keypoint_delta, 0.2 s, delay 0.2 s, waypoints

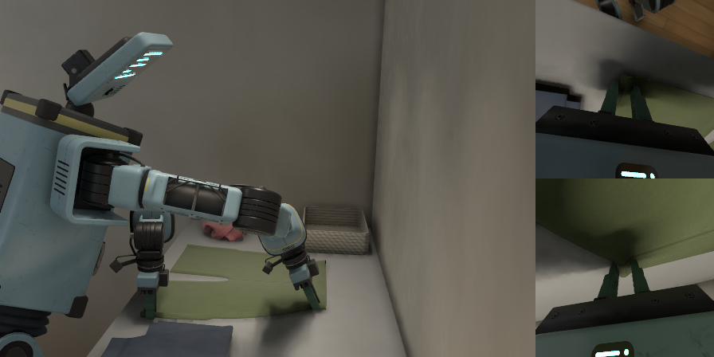R 146 664 1643, 43 90 4, 7 -8 99, 23. L -280 668 1561, 0 100 7, -1 -7 100, 22. Base. Camera 682, 1 20 98, 100 -3 0

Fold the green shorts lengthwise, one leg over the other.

R500501503502498512500500487 L500502502500501490500499514 B500500500
